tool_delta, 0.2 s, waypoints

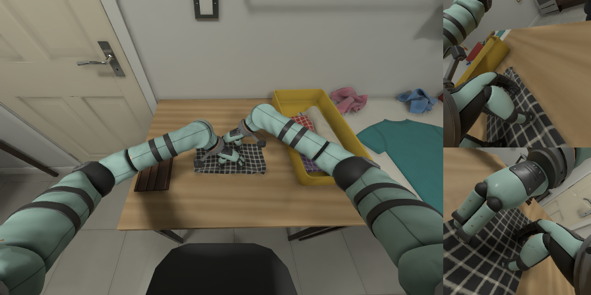R 33 535 380, -1 100 0, -100 -1 4, 48, tips 13 9 104, 18 69 105, 3 70 106. L 33 535 300, 2 100 0, -100 2 4, 48, tips 12 -9 104, 18 -70 105, 3 -70 105. Base. Head 0 46. Camera 548, 0 81 59, 100 0 0

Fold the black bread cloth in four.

R500500502500500500495t500505500i500497500m500498500 L500500503500500500493t501494500i499504500m500502500 B500500500
